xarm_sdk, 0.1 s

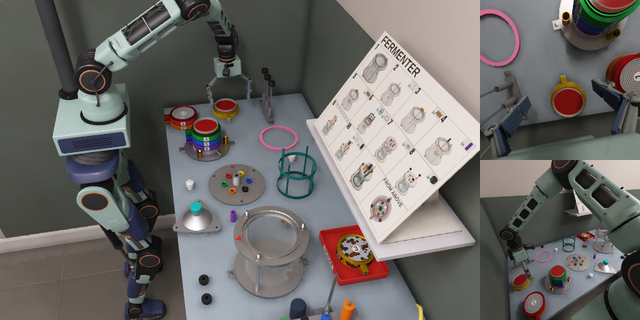R 484 226 90, 3 -7 -100, -100 -4 -3, 135. Base. Camera 235 -1204 1065, 15 73 -67, 98 -20 0
arm.set_servo_cartesian([484.1, 226.4, 90.0, -178.3, -4.3, -88.0])
arm.set_gripper_position(834)
base.move(0.0, 0.0, 0.0)

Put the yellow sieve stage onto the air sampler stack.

arm.set_servo_cartesian([476.9, 268.3, 70.1, -179.5, -1.5, -89.7])
base.move(0.1, 0.0, 0.0)
